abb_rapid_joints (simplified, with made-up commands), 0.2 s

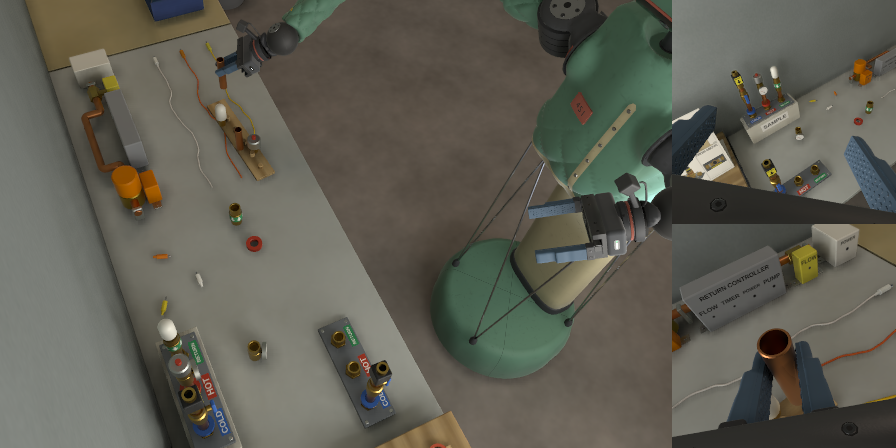R joints 65 82 -86 99 19 -37 -98, 797 -729 194, 79 -31 -52, -36 -93 0, 21. L joints 4 109 24 144 -108 37 33, 567 257 661, 83 -42 -38, -55 -74 -38, 110. Torso joints 778. Base. Camera 1135 554 1523, -27 -44 -86, -90 43 6
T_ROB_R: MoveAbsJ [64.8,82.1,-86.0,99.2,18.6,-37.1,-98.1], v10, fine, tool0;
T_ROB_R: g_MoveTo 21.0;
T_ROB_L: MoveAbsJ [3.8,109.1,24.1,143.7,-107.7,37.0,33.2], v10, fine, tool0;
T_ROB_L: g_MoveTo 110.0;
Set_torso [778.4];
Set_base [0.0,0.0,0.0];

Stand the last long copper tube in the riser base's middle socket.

T_ROB_R: MoveAbsJ [66.3,82.2,-84.6,104.2,21.3,-40.6,-101.5], v300, fine, tool0;
T_ROB_R: g_MoveTo 0.0;
T_ROB_L: MoveAbsJ [3.7,109.2,24.1,143.6,-107.7,36.9,33.2], v10, fine, tool0;
Set_base [-0.1,0.1,0.0];
